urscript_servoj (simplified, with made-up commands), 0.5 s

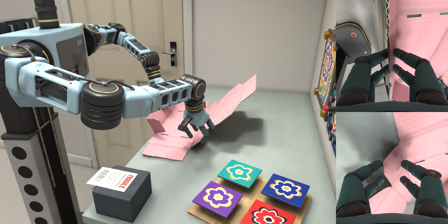R joints 75 24 -88 80 -95 63 86, 537 -7 55, 10 36 -93, -85 51 11, 33, tips 19 -25 131, 19 24 130, -19 24 130, -19 -24 131. L joints 56 89 -80 135 -109 52 36, 370 251 52, 25 -27 -93, 93 -19 31, 0, tips 19 8 129, 19 -6 129, -19 -6 130, -19 7 129. Torso joints 696. Base. Camera 549 -852 517, -13 91 -40, 99 12 -5
right: servoj([1.3156, 0.4237, -1.5350, 1.4005, -1.6614, 1.1022, 1.5075])
right: rq_move(179)
right: set_thumb([0.019, -0.025, 0.131])
right: set_index([0.019, 0.024, 0.130])
right: set_middle([-0.019, 0.024, 0.130])
right: set_ring([-0.019, -0.024, 0.131])
left: servoj([0.9764, 1.5511, -1.3910, 2.3608, -1.9018, 0.9122, 0.6216])
left: rq_move(255)
left: set_thumb([0.019, 0.008, 0.129])
left: set_index([0.019, -0.006, 0.129])
left: set_middle([-0.019, -0.006, 0.130])
left: set_ring([-0.019, 0.007, 0.129])
set_torso([0.696])
set_base([0.000, 0.000, 0.0000])

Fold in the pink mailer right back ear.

right: servoj([1.2949, 0.4269, -1.5518, 1.4303, -1.7082, 1.0570, 1.5393])
right: rq_move(255)
right: set_thumb([0.019, 0.000, 0.121])
right: set_index([0.019, -0.011, 0.115])
right: set_middle([-0.019, -0.011, 0.115])
right: set_ring([-0.019, 0.012, 0.114])
left: servoj([0.9766, 1.5497, -1.3907, 2.3606, -1.9029, 0.9146, 0.6224])
left: rq_move(254)
left: set_thumb([0.019, -0.001, 0.125])
left: set_index([0.019, 0.013, 0.118])
left: set_middle([-0.019, 0.016, 0.115])
left: set_ring([-0.019, -0.011, 0.120])
set_base([0.000, 0.000, -0.0001])
